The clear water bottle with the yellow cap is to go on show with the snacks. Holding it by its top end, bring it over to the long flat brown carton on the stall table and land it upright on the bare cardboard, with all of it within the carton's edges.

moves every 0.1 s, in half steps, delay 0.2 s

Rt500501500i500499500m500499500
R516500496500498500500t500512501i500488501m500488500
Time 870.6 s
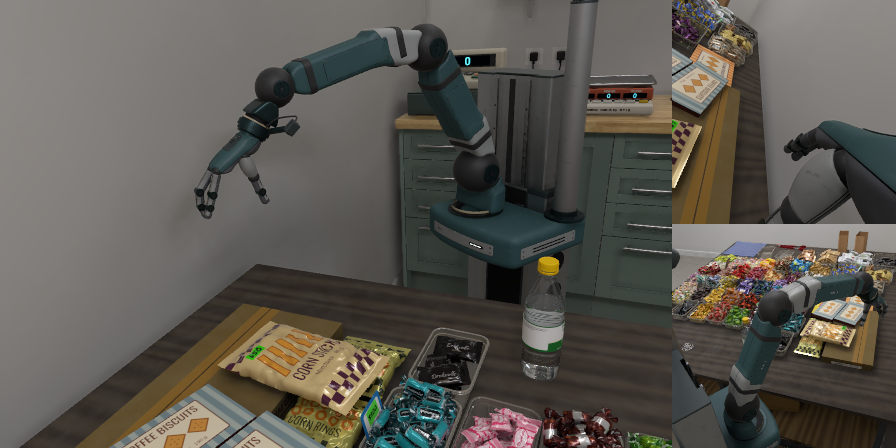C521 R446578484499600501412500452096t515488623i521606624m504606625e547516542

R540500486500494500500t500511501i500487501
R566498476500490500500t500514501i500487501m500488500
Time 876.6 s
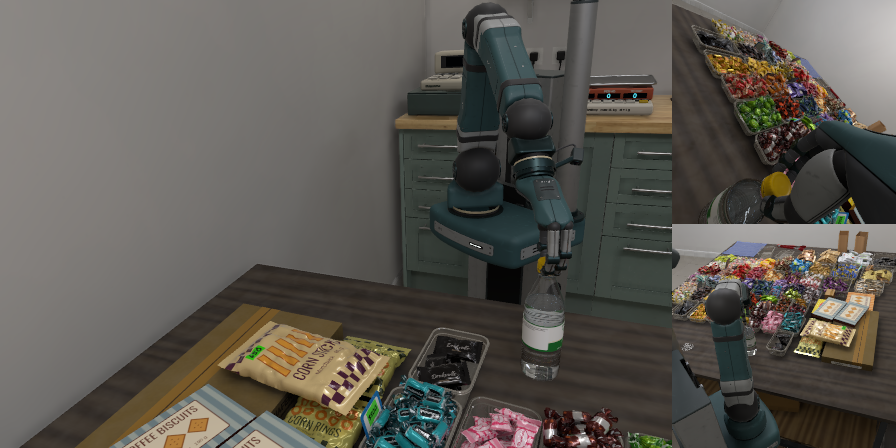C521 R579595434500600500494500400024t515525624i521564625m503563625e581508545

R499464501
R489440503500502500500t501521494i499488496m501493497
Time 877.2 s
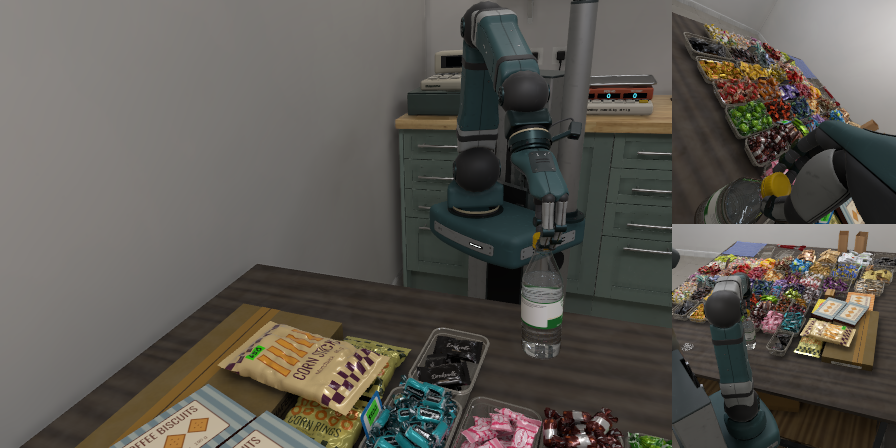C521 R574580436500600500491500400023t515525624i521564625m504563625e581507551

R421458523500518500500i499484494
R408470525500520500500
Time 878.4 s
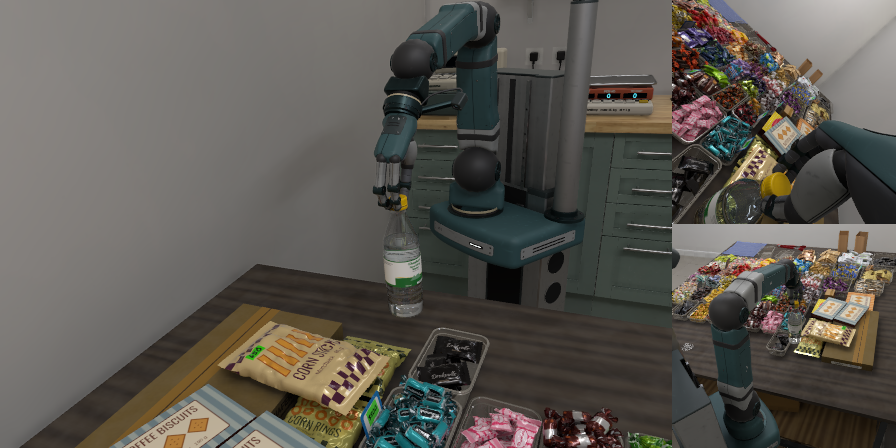C521 R515569453501600500444500417023t515525624i521563625m504563625e577507552

R393498532500520503500
R391498533500520503500
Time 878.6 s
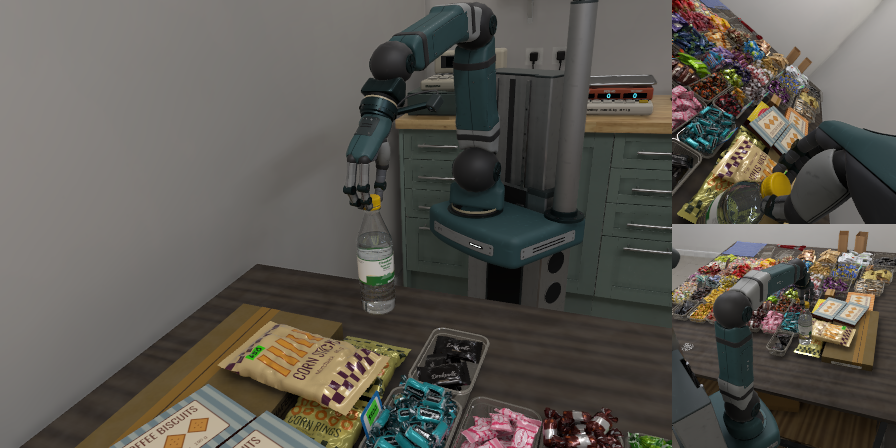C521 R507569455501600500439500421023t515525624i521563625m504563625e576507551

R391500533500520500500
R394500533500520500500
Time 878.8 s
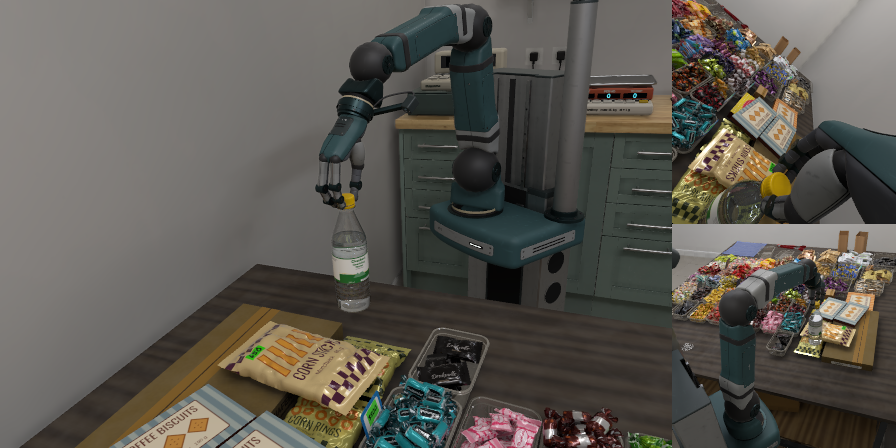C521 R493569459500600500432500427023t515525624i521563625m505563625e570508548

R394500533499518501500
R394498533500518503500
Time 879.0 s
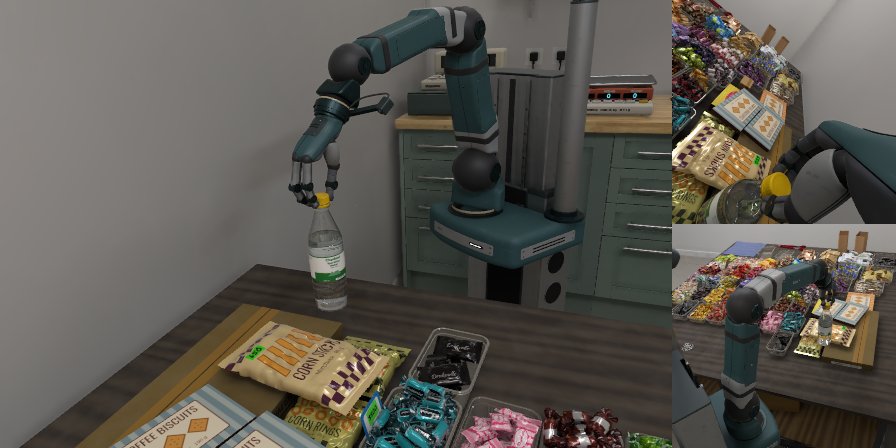C521 R485569462501600500427501431023t515525624i521563625m505563625e568509546

R396498532500516500500
R404500529500514500500
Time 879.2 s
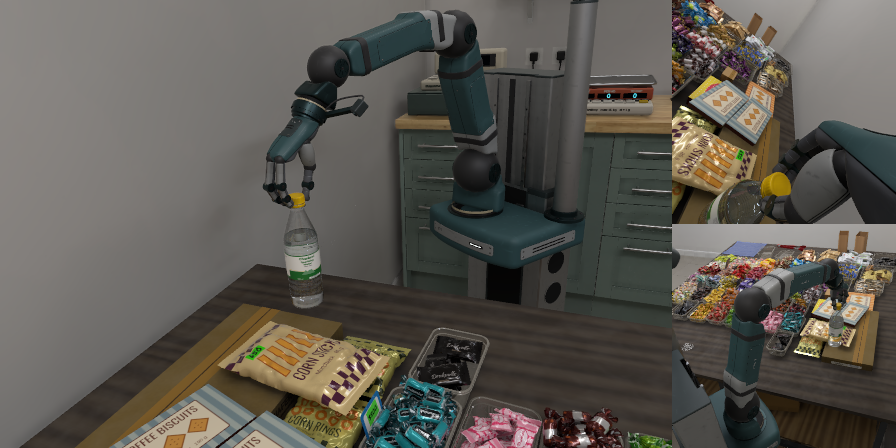C521 R474569465500600500423500436023t515525624i521563625m505563625e563510544

R414504527499512501500
R428508524499510501500
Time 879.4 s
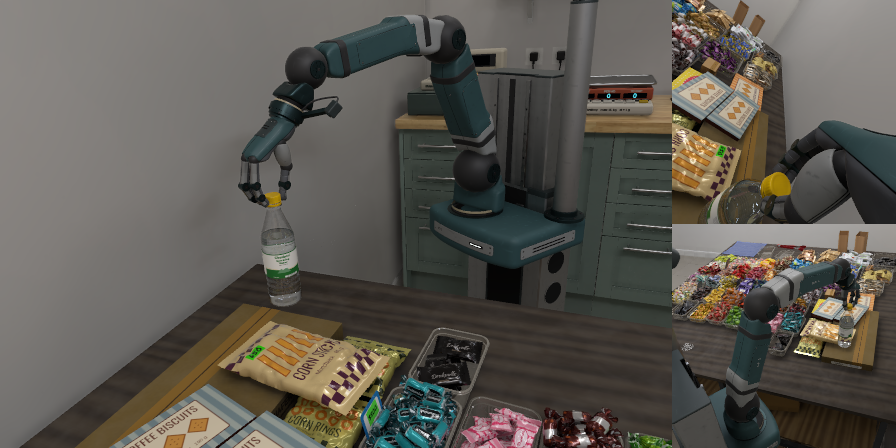C521 R463569468501600500419501441023t515525624i521563625m505563625e557513541

R441514520500508500500
R456522516500506500500
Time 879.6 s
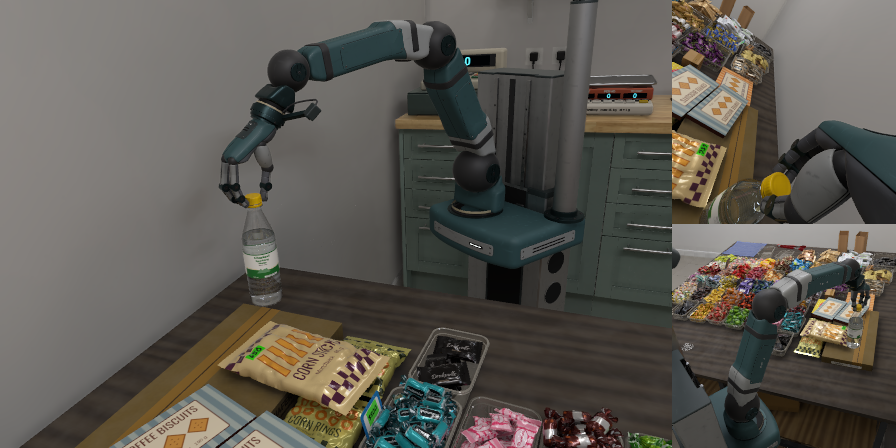C521 R453571471500600500416500446023t515525624i521563625m505563625e549516539

R470530510499504501500
R484534507
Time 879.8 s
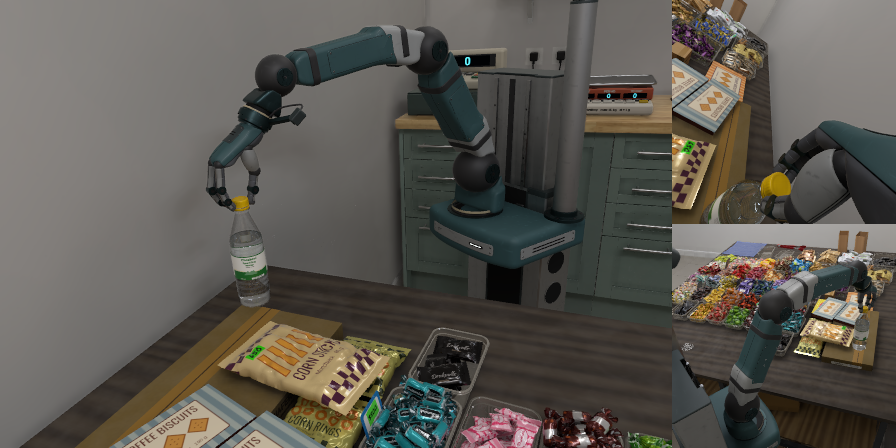C521 R449572473501600500415501447023t515525624i521563625m505563625e547517538

R496536504
R500530503
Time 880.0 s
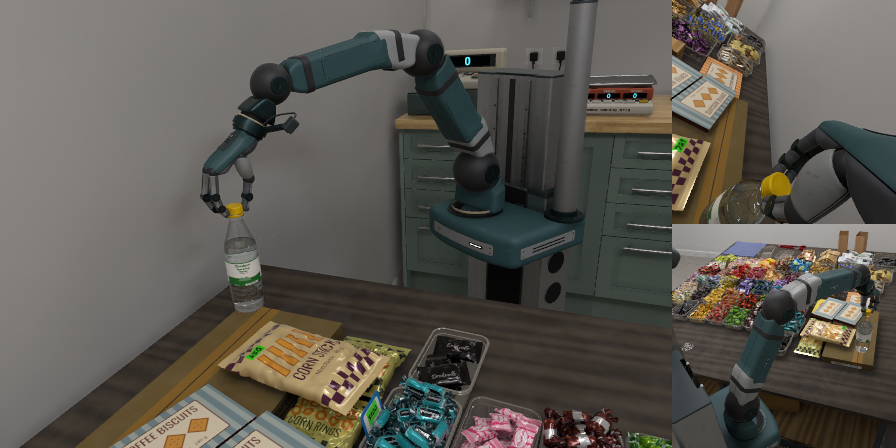C521 R446577474500600500414500449023t515525624i521563625m505563625e544519537

R501522501
R501512501500500500500
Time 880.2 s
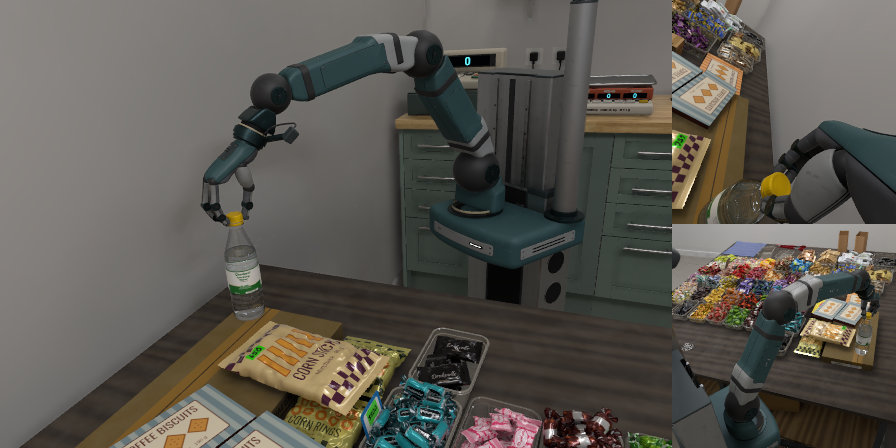C521 R446581474500600500414500449023t515525624i521563625m505563625e544519537

hold
hold
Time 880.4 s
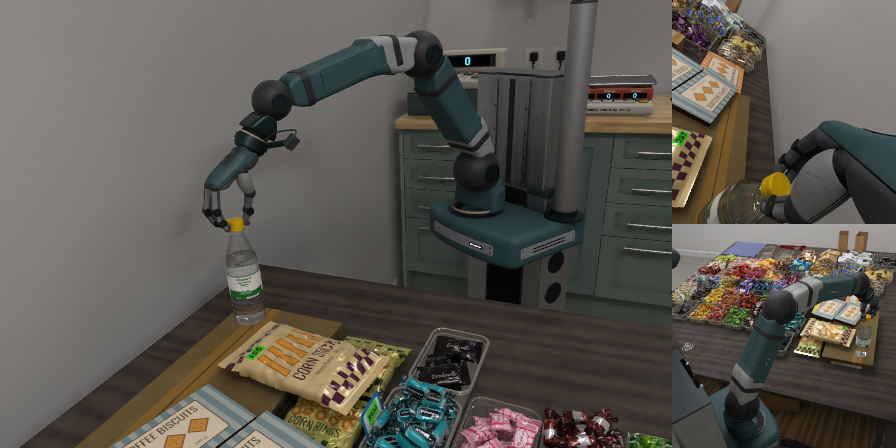C521 R446583474500600500414500449023t515525624i521563625m505563625e544519537

hold
hold
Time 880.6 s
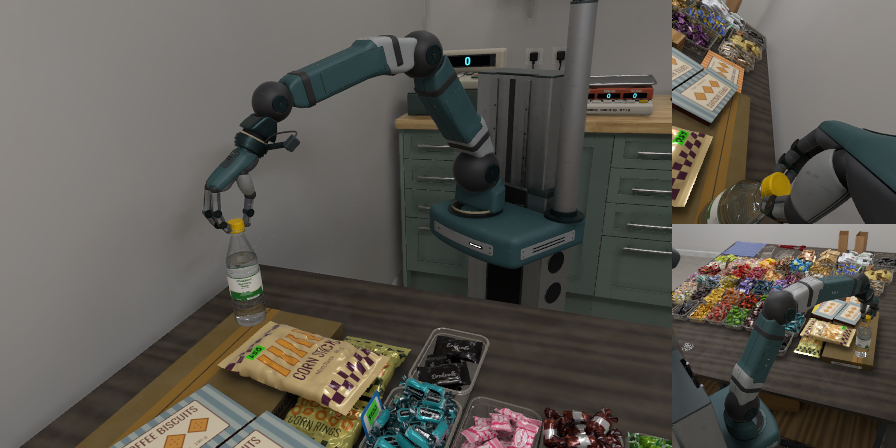C521 R446583474500600500414500449023t515525624i521563625m505563625e544519537

R500498500
R500502500
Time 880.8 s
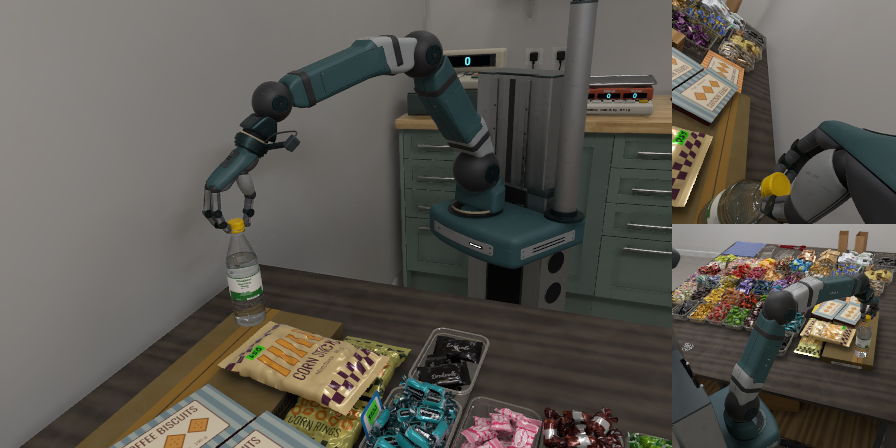C521 R446583474500600500414500449023t515525624i521563625m505563625e544519537

R500506500
R500508500
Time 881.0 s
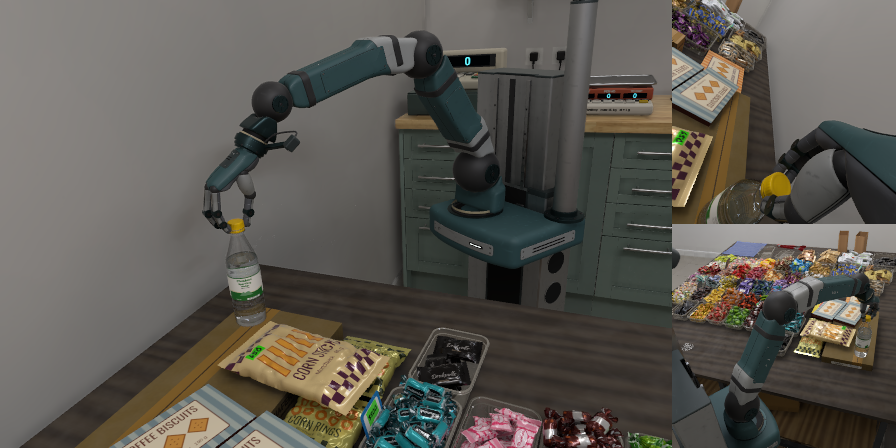C521 R446584474500600500414500449023t515525624i521563625m505563625e544519537

R501508501
R501508501
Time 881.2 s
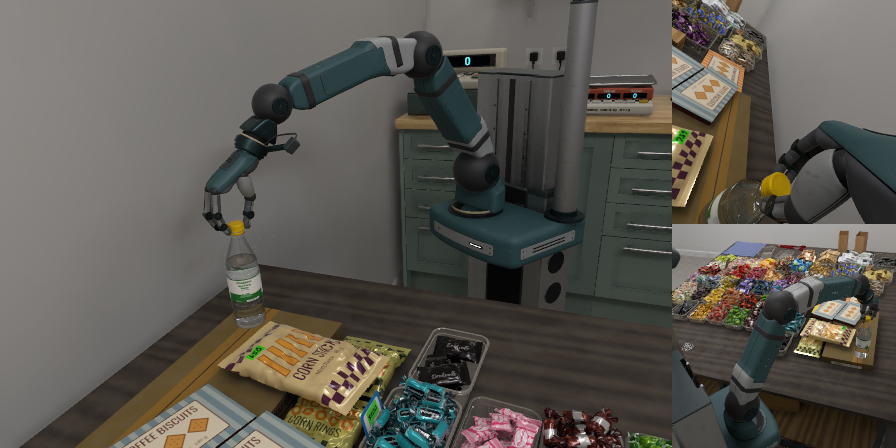C521 R446584474500600500414500449023t515525624i521563625m505563625e544519537

R500512500
R500496500
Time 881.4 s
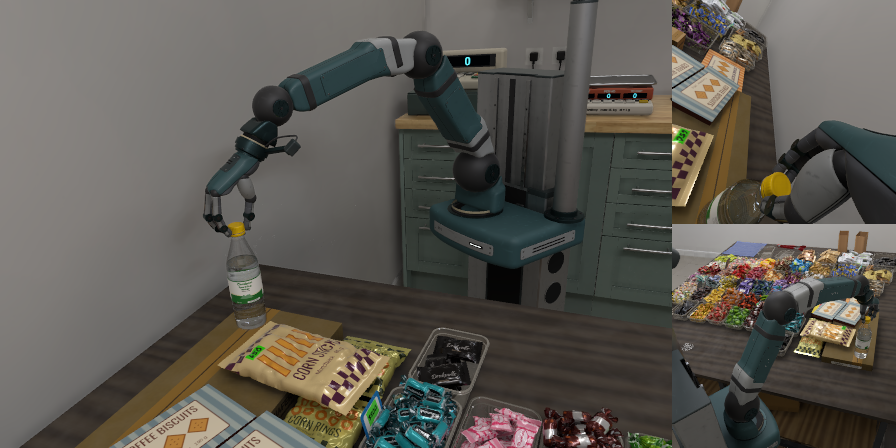C521 R446585474500600500414500449023t515525624i521563625m505563625e544519537

hold
R499498501t503526492i499486495
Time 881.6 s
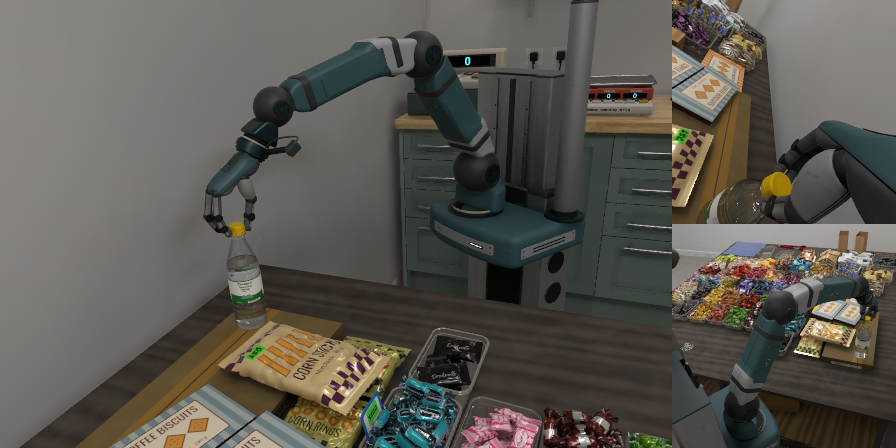C521 R446585474500600500414500449023t515524624i521563625m505562625e544519537

hold
hold
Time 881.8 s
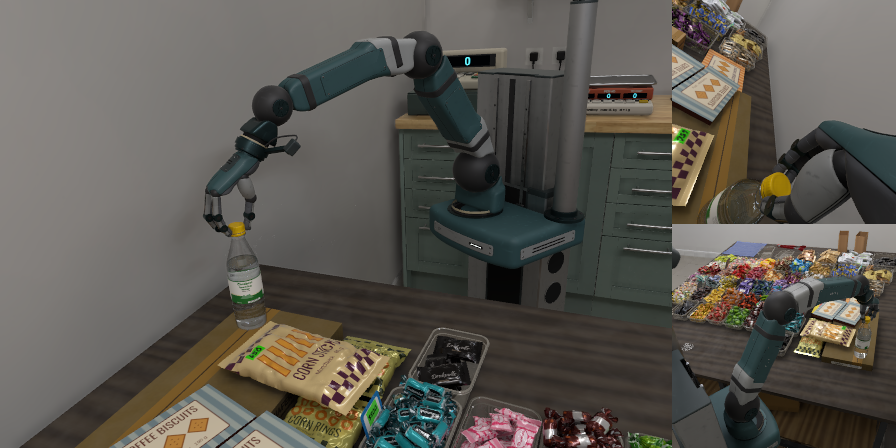C521 R446585474500600500414500449023t515524624i521563625m505563625e544519537

hold
R500500500t502516496i500491497m500494498
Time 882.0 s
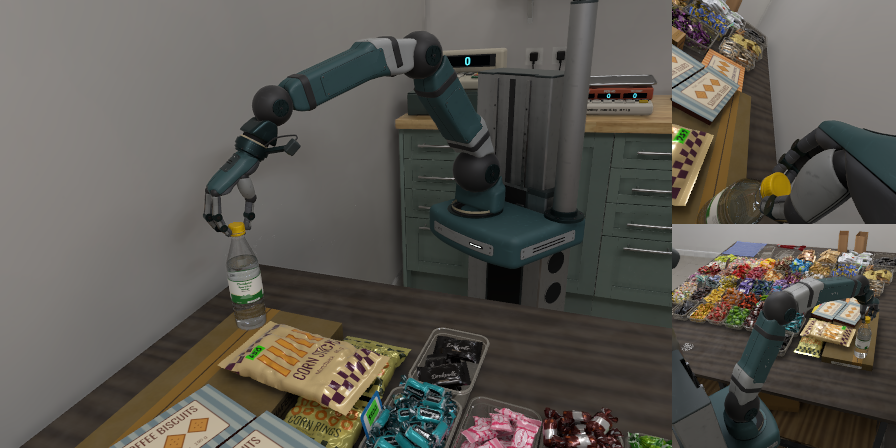C521 R446585474500600500414500449023t516524624i521563625m505562625e544519537

Rt500503500i500498500m500499500
Rt500498500i500502500m500502500
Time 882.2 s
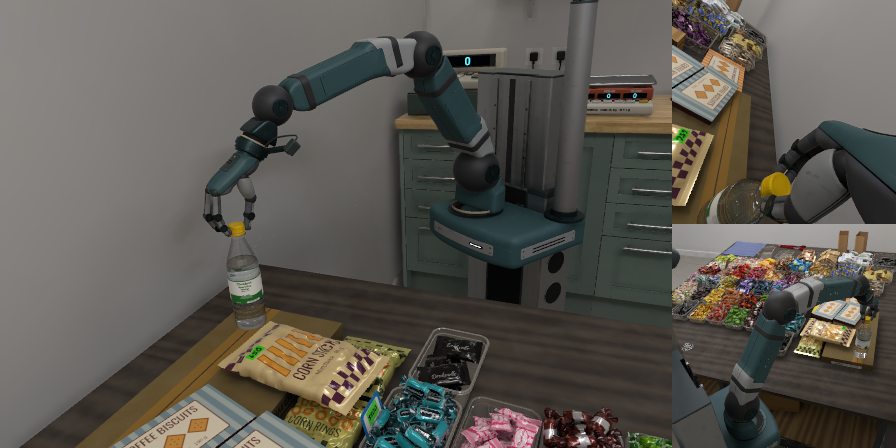C521 R446585474500600500414500449023t516524624i521563625m505562625e544519537

Rt499496500i500504500m500504500
Rt500493500i500509500m500509500
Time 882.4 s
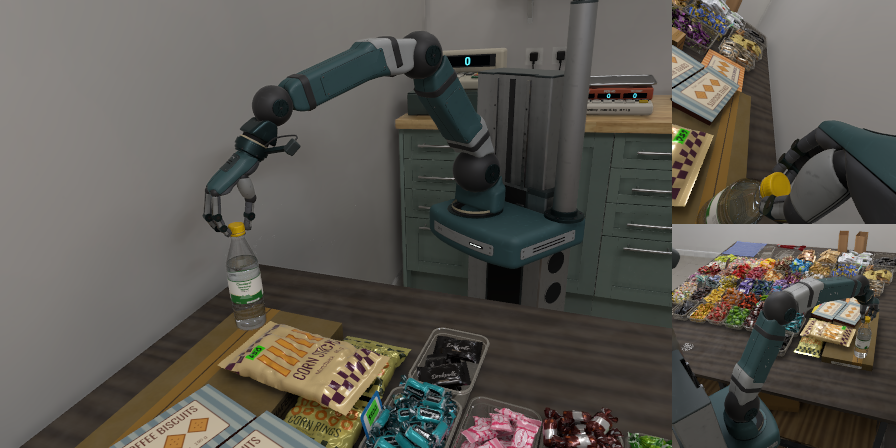C521 R446585474500600500414500449026t516523625i521564625m504564625e544519537

Rt499491500i500514500m500514500
Rt500495500i500510500m500510500
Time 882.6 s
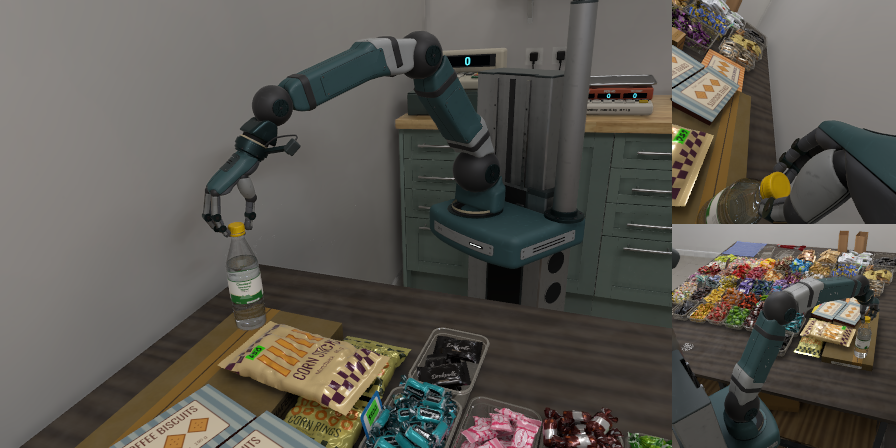C521 R446585474500600500414500449033t516520625i521568625m504567625e544519537

Rt500499500i500505500
hold
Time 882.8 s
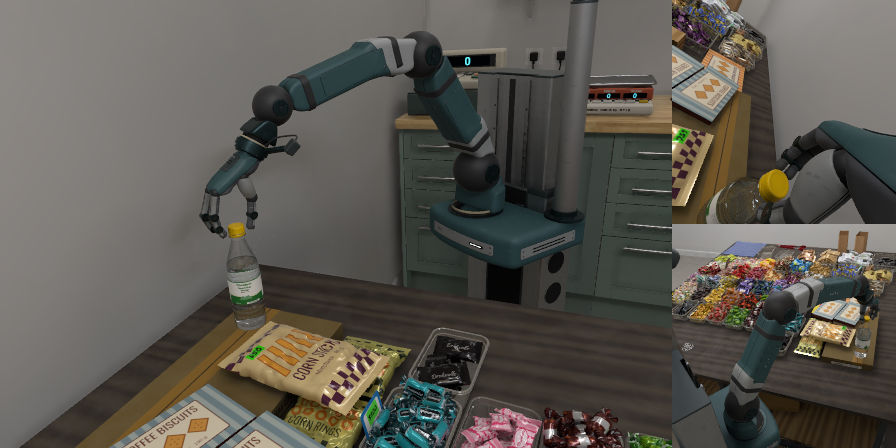C521 R446585474500600500414500449047t515515625i521577625m504576625e544519537

hold
hold
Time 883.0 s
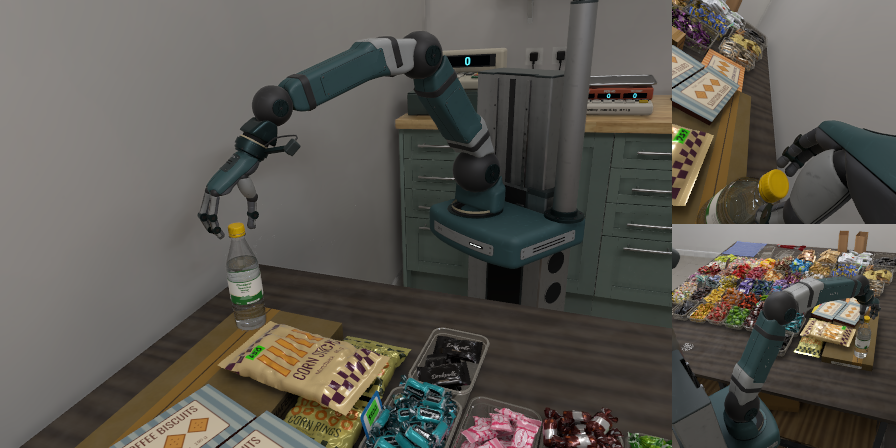C521 R446585474500600500414500449047t515515625i521578625m504577625e544519537

hold
R500482500t500492500i500508500m500509500
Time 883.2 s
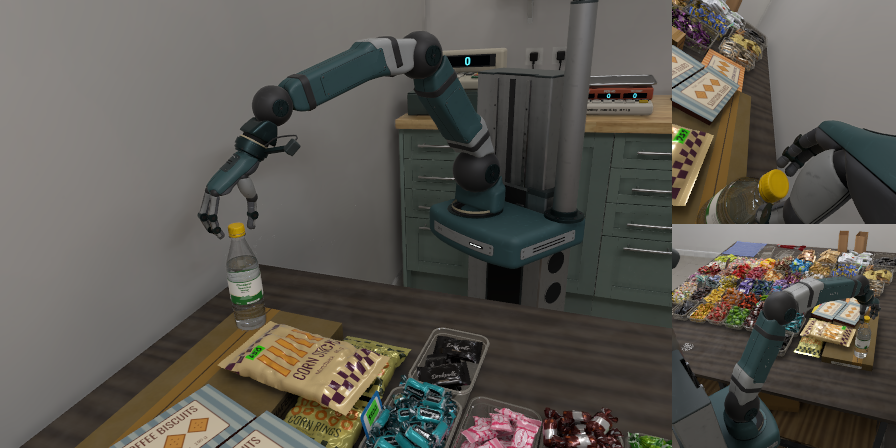C521 R446585474500600500414500449047t515516625i521578625m504577625e544519537

R500458500t500480500i500520500m500521500
R501428501t500480500i500518500m500521500
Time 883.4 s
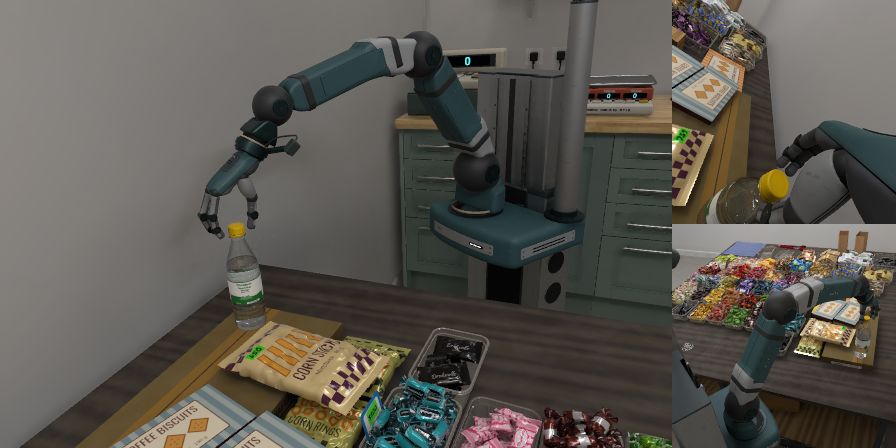C521 R446584474500600500414500449050t515515625i521579626m504579625e544519537

R500410500i500513499
R500408500m500505500
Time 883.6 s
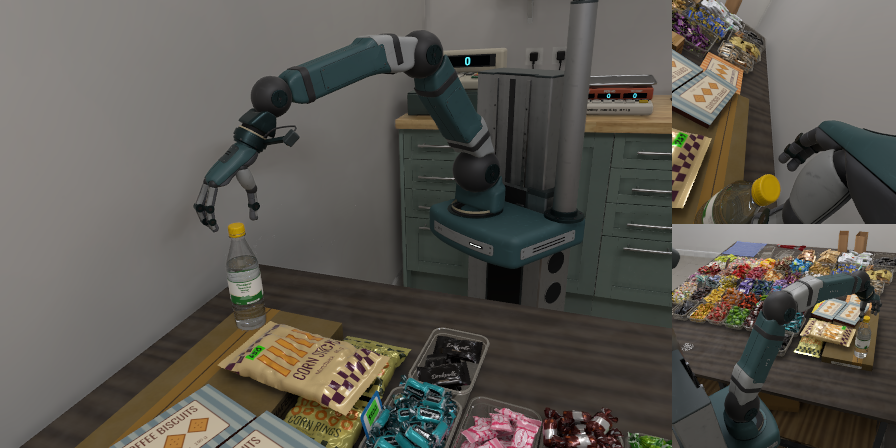C521 R446576474500600500414500449080t515500625i521594626m504595625e545519538

R500420500i500502500
R500452500
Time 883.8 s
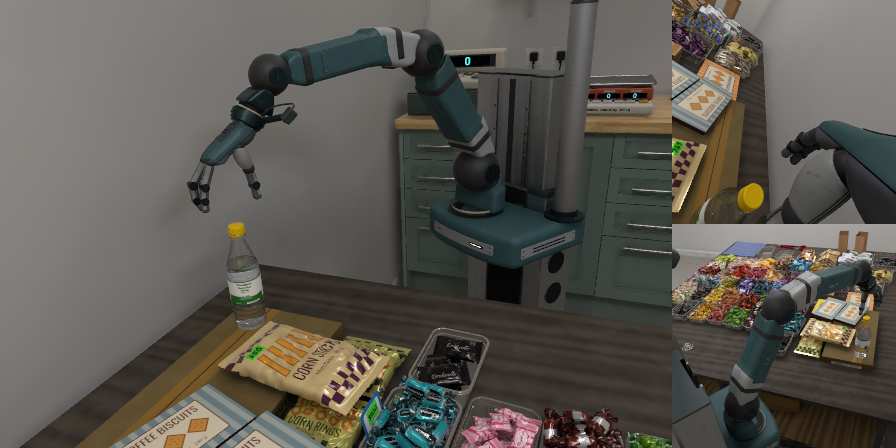C521 R446568474500600500414500449088t515495625i521598625m504599625e545519538

hold
R500500500
